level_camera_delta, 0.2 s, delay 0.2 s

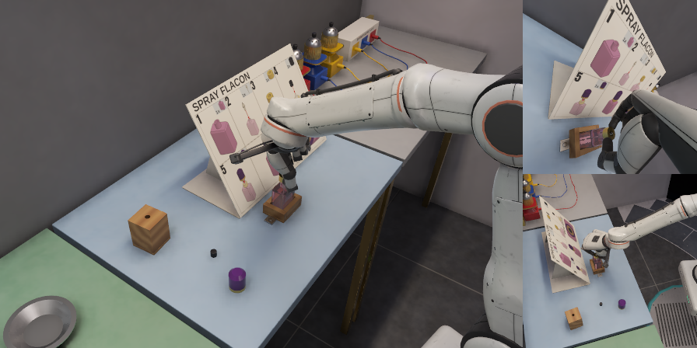R 79 707 855, 26 96 7, -21 -1 98, 10, tips 25 43 155, 25 86 157, 9 64 91, -14 60 81, -31 58 74. Camera 800, 2 63 78, 100 -2 0

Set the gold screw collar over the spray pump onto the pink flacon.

R501503499504500498490t500504499i500496499m500500501r500500500l501500500
